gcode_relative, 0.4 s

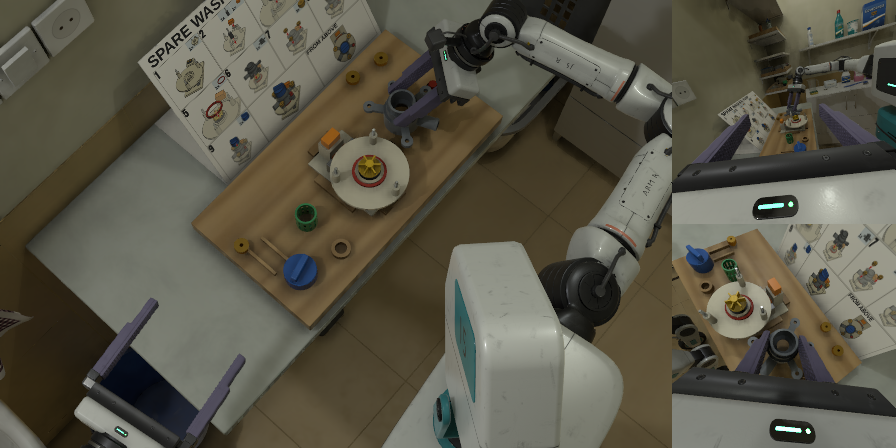R 458 -435 115, 41 40 -82, 69 -73 -1, 52. L 432 107 328, 7 -100 -7, -99 -6 -9, 128. Camera 90 216 1493, 22 -28 -93, -81 -58 -2

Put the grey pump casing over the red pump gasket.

T1 G91 G1 X-4.2 Y15.4 Z79.1 A-5.0 B5.3 C-31.5 S42.4
